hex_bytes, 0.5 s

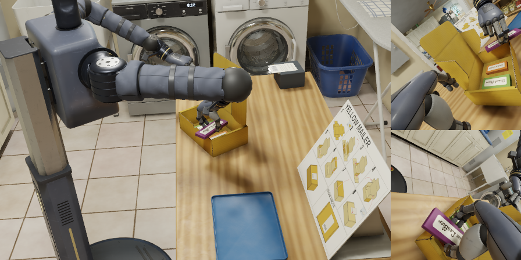R -9 971 1510, 13 98 15, -75 0 66, 40, tips 15 17 124, 24 72 125, 6 72 125, -10 43 56, -22 42 51. L -86 941 1789, 32 93 -17, -84 36 42, 73, tips 15 -3 124, 24 -90 126, 6 -91 125, -10 -40 66, -21 -39 60. Base. Camera 1084, -4 55 84, 100 7 0

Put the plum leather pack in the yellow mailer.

4B1C158B38A77FEAF7BC78008008008008008008008008008008008008008008008008008008008008003E7800800800800800800800800800800800800800800800800800800
